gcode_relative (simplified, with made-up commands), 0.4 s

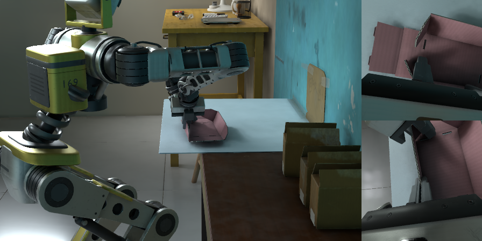R 444 95 37, 28 49 -83, 87 -50 0, 2. L 539 177 28, 40 -24 -88, -51 -86 0, 0. Base. Camera -745 -1535 631, 56 78 -28, 81 -58 -1

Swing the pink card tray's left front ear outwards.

T1 G91 G1 X0.0 Y0.0 Z0.0 A0.0 B0.0 C0.0 S0.0
T2 G91 G1 X-5.6 Y45.5 Z-0.1
